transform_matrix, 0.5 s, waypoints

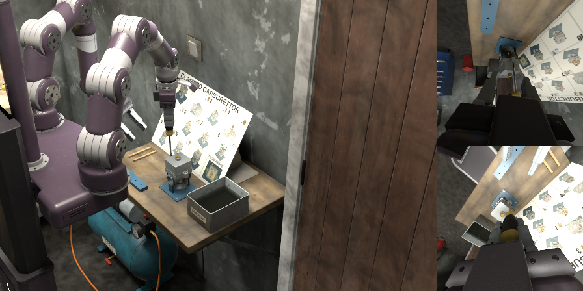R 424 40 263, 0 1 -100, 61 79 1, 30. L 361 145 190, 34 -64 -69, 94 25 23, 50. Base. Camera -500 -1341 1255, 53 64 -55, 77 -63 0
right matrix: -0.793 0.609 0.005 0.424 0.609 0.793 0.006 0.040 0.000 0.008 -1.000 0.263; gripper: 0.030
left matrix: -0.030 0.940 0.339 0.361 0.725 0.254 -0.640 0.145 -0.688 0.227 -0.689 0.190; gripper: 0.050
base: 0.000 0.000 0.000

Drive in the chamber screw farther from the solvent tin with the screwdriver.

right matrix: -0.635 0.773 0.004 0.424 0.773 0.635 0.003 0.039 0.000 0.005 -1.000 0.256; gripper: 0.000
left matrix: -0.029 0.940 0.339 0.361 0.726 0.253 -0.640 0.145 -0.687 0.227 -0.690 0.190
